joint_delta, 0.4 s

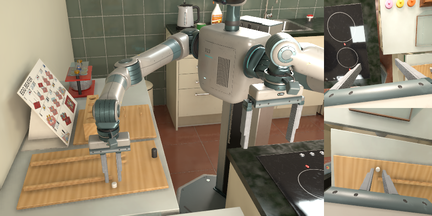R joints 85 -9 -83 44 -99 92 -10, 720 110 47, 0 -1 -100, 89 -46 0, 32. L joints 131 80 -104 119 109 -110 107, 413 475 263, 0 0 -100, 91 -42 0, 128. Torso joints 672. Base. Camera 1086 889 743, -53 -71 -46, -80 60 -1

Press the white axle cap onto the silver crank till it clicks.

R484492491484492483494500 B500500500
